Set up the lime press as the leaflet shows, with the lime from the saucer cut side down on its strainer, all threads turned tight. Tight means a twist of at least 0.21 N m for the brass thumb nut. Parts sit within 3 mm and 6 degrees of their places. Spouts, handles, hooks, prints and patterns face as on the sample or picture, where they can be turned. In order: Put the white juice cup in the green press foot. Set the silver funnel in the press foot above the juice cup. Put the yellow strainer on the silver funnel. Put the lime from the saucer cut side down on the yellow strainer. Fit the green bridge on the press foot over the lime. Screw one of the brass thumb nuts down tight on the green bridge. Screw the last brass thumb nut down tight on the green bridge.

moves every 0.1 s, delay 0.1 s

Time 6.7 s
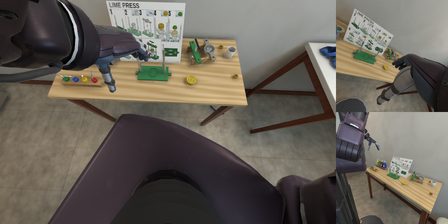C572 R476551291500600500545500589080t513490603i518589604m503590605r489590602l476588586e525477258

hold
R500500501
R503498506498500502500
R508494515496501506500e518501506
R515491526493502511500e530501509
R523489537492503515500e541505513
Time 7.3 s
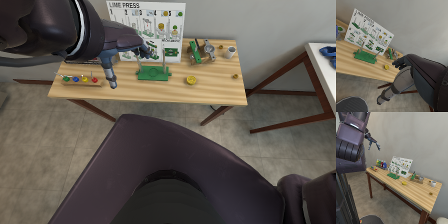C572 R478549295494600496546506589080t513490603i518589604m503590605r489590602l476588586e533477261

R535490547491504518500e552510516
R550495557490505521500e562518517
R567505563491506524500e570526516
R586521566493509525500e576537512
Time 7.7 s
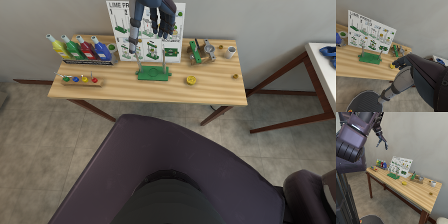C572 R494546316466593483546532583080t513490603i518589604m503590605r489590602l476588586e558484268

R607541562496512524500e578547506
R625564549498515520500e577557497
R641583534502518513500e573564487
R656594518508520502500e566569477
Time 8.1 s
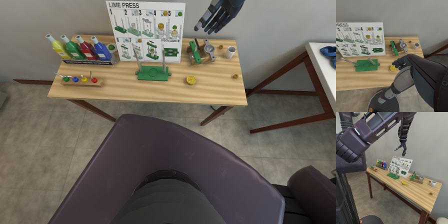C572 R539566339436575487546552572080t513490603i518589604m503590605r489590602l476588586e589508267

R666592500512519487500e555566468
R663582480510517476500e541558465
R648569461505514471500e529549465
R631560444499511470500e521541464
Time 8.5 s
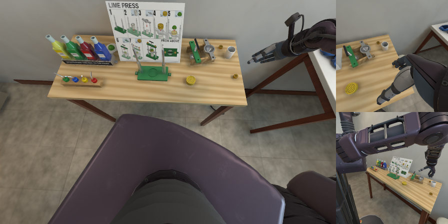C572 R606603338451586512571532563080t513490603i518589604m503590605r489590602l476588586e607533254

R613550432495508471500e516534465
R594540427492505475500e512527468
R574530431491503479500e507521473
R553520443492502484500e505516479
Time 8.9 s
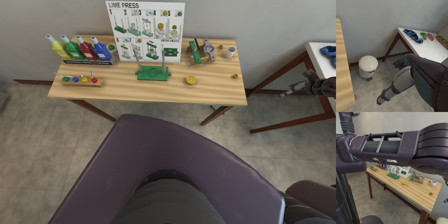C572 R653624310486599508583508555080t513490603i518589604m503590605r489590602l476588586e613545241

R534512460493502488500e502510485
R517504479
hold
R499498500500500499500
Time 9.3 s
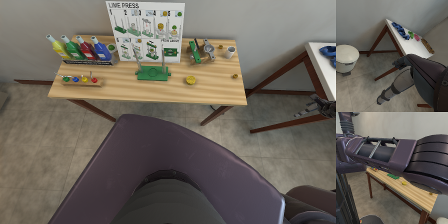C572 R666629295499600500585501553080t513490603i518589604m503590605r489590602l476588586e614548236

hold
hold
hold
Rr500496501
Ri501500500m501500500r500476499l501487505
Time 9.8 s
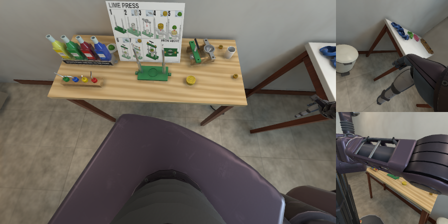C572 R666629295500600500585500553080t513490603i518589604m503590605r489590602l476588586e614548236

Ri502500500r501449481l504461502
Rm502500500r502450459l506447481
Rr503470459l504459462
Rr502492474l503483464
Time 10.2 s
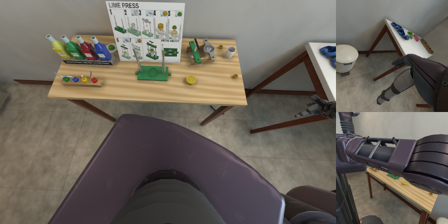C572 R666629295500600500585500553080t513490603i520589604m505590605r491536575l481540580e614548236

Rl501498482
Rr500500495l501500494
Rr500500496l500500497 B500500502
Rr500500498l500500498 B502498509
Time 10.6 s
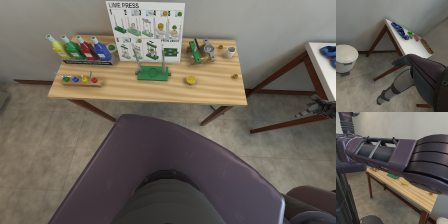C572 R666629295500600500585500553080t513489603i520589604m505590605r492533558l482532552e614548236

Rr500500499 B506496521
Rl500501500 B509494535
B512493546
B515492556
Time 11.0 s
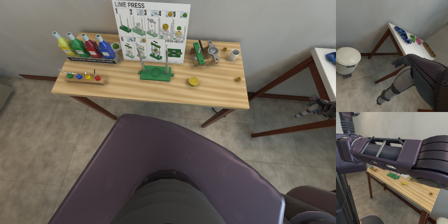C572 R666629296500600500585500553080t513489603i520589604m505590605r492533556l482533550e615548239

B517490564
B518489571
B519489575
B521489578
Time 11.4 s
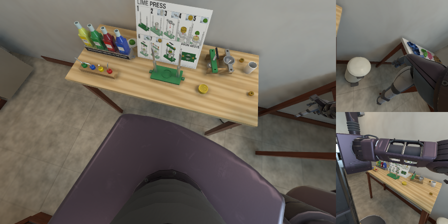C572 R666629295500600500585500553080t513489603i520589604m505590605r492533556l482533551e615548241

B521488577
B520488574
B518489570
B516491565
